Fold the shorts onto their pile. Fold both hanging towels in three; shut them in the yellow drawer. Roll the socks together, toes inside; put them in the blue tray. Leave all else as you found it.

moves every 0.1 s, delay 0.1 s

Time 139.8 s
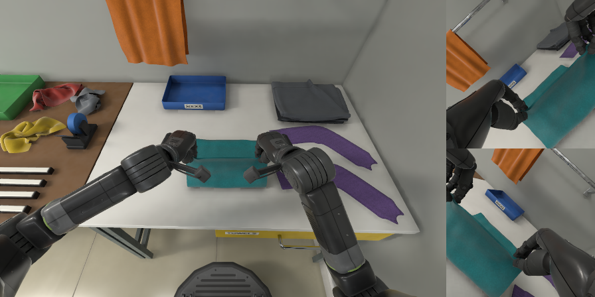C552 R530624340495597522479477595000t517541625i522553627m507552626r488547622l472549609e574630256 L479624341505597522477523405000t514460625i522449626m509449627r488453622l472451610e402608277 E500552

R500510533487502498500e501482544 L501510532486498503500
R500515532486502498500m498489494e499482539 L501514532487498503500
R501518531486502497500e497481535 L501517531487498503500
R500519530487502497500e498479533 L500519530487498503500
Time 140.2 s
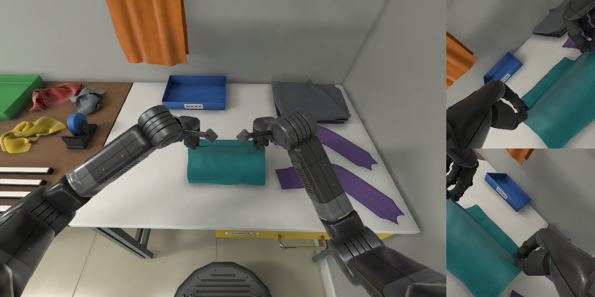C552 R530629353499600501482499598000t517541625i522553626m506552626r488547622l472549609e574622275 L479628354501600501479501402000t514460625i522449626m509449627r488453622l472451610e410604289 E500552

R500519528488502498500e500479530 L500520528488498503500
R500520526489502498500e499478528 L500521526489498502500
R500522524490501498500e497479525 L500522524490498502500
R500523523491501499500e495478524 L500523523491498502500
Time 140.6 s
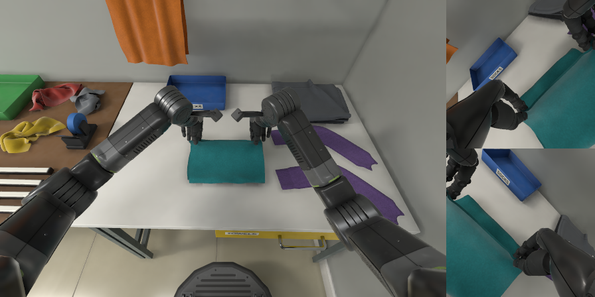C552 R530638365503598482485519597000t516541625i522553626m504551626r488547622l472549609e573613289 L480637366497598482482481403000t514460624i522449626m509448627r488453622l472451610e420601297 E500552

R500523521492502499500e490482520 L500523521492498502500
R501520517493502499500 L500520517493498502500
R500515510495501499500 L500515510495499501500e515492509
R500508505 L499508505e508493506
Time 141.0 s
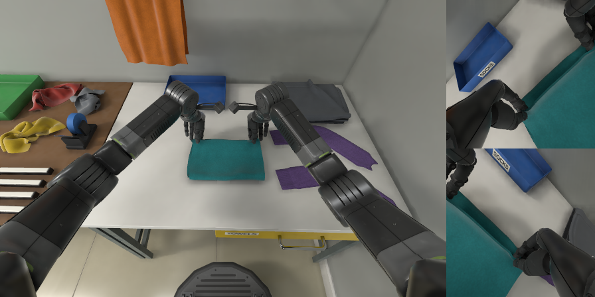C552 R530647374504595468488532594000t516541625i522553626m504551626r488547622l472549609e569604298 L480647374495595468485468407000t514460624i522449626m509449627r488453622l472451610e431597303 E500552

R500503501500500500500t503534483i497479491m501490495 L499503501500500501500e503497502
Rt502526489i497483493m500492496
Rt501519493i498487495m500494498
hold
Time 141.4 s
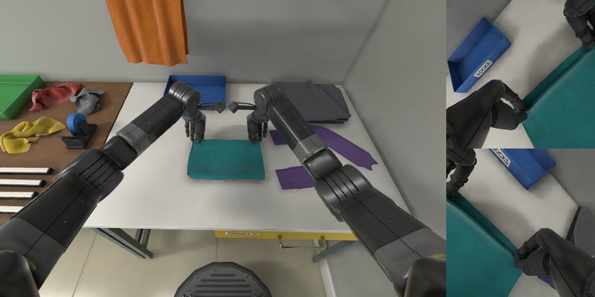C552 R530649375504594466488534593000t515541625i520553626m505551626r488547622l472549609e567603299 L480649376494594466485466407000t514460624i522449626m509449627r488453622l472451610e433595305 E500552

Rt503523491i500484494m501493497
Rt502522491i499485494
Rt502520493i499486495m500494497 L499499499
Rt502522492 L499499500
R500501502t501512495i499494497m500501498r499507501l498506501 L499500502t504476488i498513494m496507495r499493501l498494501
R500502505t500491499i500512501m501516500r499521502l497517502 L500502504t502502498i499491500m496489499r499482502l497483502
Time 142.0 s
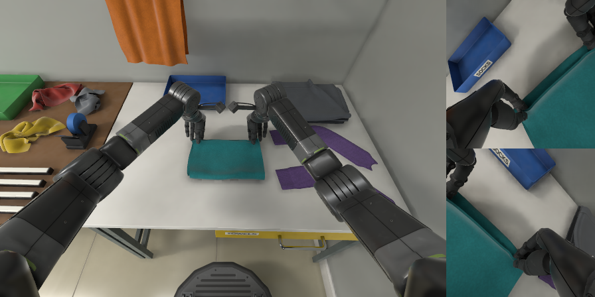C552 R530649375504594466488534593000t515541626i521553626m503552626r488547622l472549609e567603299 L480650376494594466486466407000t514460624i522449626m509449627r488453622l472451610e433595305 E500552

R500501504t500475499i500525499m501528500r499531501l500529501 L500502503t501524500i499476500m498474500r499473501l500470500
Rt500473499i500526500m501523500r500521499 L500500501t501528501i498475500m498472500r500473500l501476499
Rt500480499i500519498m500514499r501509498l502514499 Lt500524501i498478499m499481499r501484498
Rt500492499i500508498r501506499l502507498 Lt500509500i499490499m499494499r501493498l502493499
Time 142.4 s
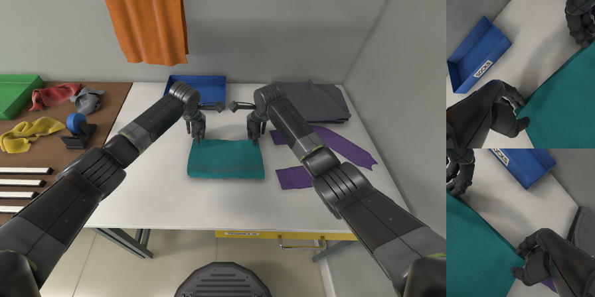C552 R530651377504594466488534593038t515521625i521572627m504576626r486575623l471576611e566602300 L479651377494594466486466407035t515478625i522429626m505426627r487426623l471424611e435595305 E500552

R500499498
hold
hold
Li500501500
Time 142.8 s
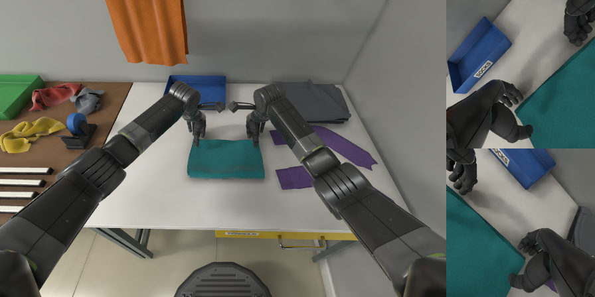C552 R530651377504594466488534593053t515513624i521580625m504581625r487581622l473582609e566602300 L479650377494594466486466407052t515487625i521419625m504420626r487419621l473417610e435595305 E500552

hold
R499498498 L501498497
hold
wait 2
R501494501502500500500t500498500i500503500m500502500r500503500l500503500 L499494501502500499500t500502500i500497500m500497500r500497500l500498500
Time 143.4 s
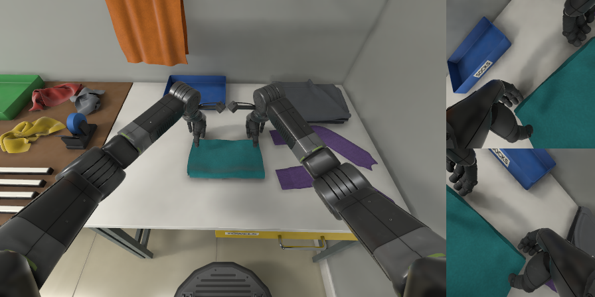C552 R530650376504594466488534593053t515513624i521580625m504581625r487581622l473582609e566603300 L480650377494594466486466407052t515487625i521420625m504420626r487419621l473417610e434595305 E500552

R502487503505500501500 L499487504505500499500
R503478506509500501500m500502500r500502500 L497478507509499499500m500498500
R503472509511500502500 L496472509511499497500
R502471509511501507500 L494471509511499492500
